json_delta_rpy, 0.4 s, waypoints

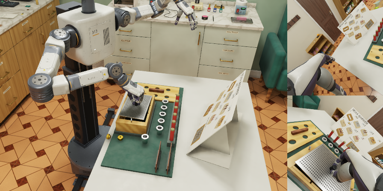R 481 -121 969, 0 1 -100, 79 61 1, 3, tips 15 34 124, 16 59 126, 7 45 63, -10 43 56, -22 42 51. L 403 425 1193, 0 0 -100, -100 0 0, 96, tips 15 12 123, 21 -106 124, 4 -106 125, -13 -107 122, -28 -104 102. Base. Camera 1189 -981 1810, -50 64 -58, 78 62 2

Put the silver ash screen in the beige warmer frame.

{"right": {"position": {"x": 0.6, "y": -2.0, "z": -2.5}, "rotation": {"roll": 0.3, "pitch": -0.6, "yaw": 1.6}, "grip": 0.00, "thumb": {"thumb_x": 1.2, "thumb_y": 14.2, "thumb_z": -4.7}, "index": {"index_x": 2.6, "index_y": -13.9, "index_z": -5.0}, "middle": {"middle_x": -0.1, "middle_y": -0.8, "middle_z": 0.4}, "ring": {"ring_x": 0.0, "ring_y": -0.7, "ring_z": 0.2}, "little": {"little_x": 0.3, "little_y": 0.1, "little_z": 0.1}}, "left": {"position": {"x": -0.2, "y": 0.1, "z": -0.2}}}
